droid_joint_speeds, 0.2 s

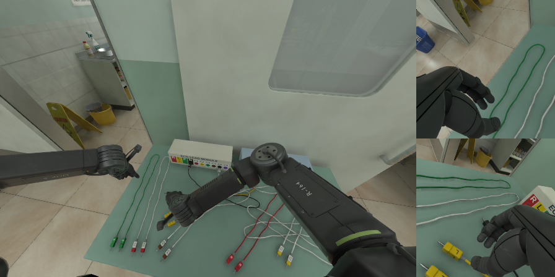R joints 71 -2 -121 101 -159 60 -73, 341 158 63, -8 13 -99, 87 50 0, 19, tips 12 23 104, 19 55 105, 5 55 105, -9 34 55, -18 33 50. L joints 104 69 -130 124 -126 70 -50, 433 311 172, 1 -30 -95, -48 -84 26, 19, tips 13 -23 104, 20 -55 105, 5 -55 105, -8 -34 55, -18 -33 50. Torso joints 802. Base. Camera 135 3 694, 70 0 -71, 1 -100 0

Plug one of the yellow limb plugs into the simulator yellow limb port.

[-0.14, 0.03, 0.08, -0.06, -0.06, 0.02, -0.11, 0.75, 0.000, 0.000, 0.000, 0.000, 0.000, 0.000, 0.000, 0.000, 0.000, 0.000, 0.000, 0.000, 0.000, 0.000, 0.000, -0.01, 0.00, 0.00, -0.01, -0.01, -0.01, 0.00, 0.76, 0.000, 0.000, 0.000, 0.000, 0.000, 0.000, 0.000, 0.000, 0.000, 0.000, 0.000, 0.000, 0.000, 0.000, 0.000, 0.003, 0.000, 0.000, 0.00]
